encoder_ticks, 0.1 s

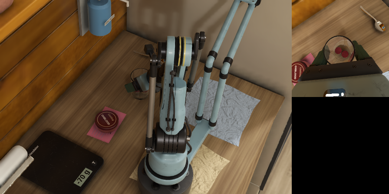R joints 62 15 164 28 60 134, 238 -260 46, 59 -25 -77, -39 -92 0, 75. Camera -280 694 1206, 30 -59 -75, -87 -50 4
2749,2224,3916,2362,2730,3572,75

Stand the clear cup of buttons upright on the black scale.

2749,2221,3913,2362,2730,3572,66
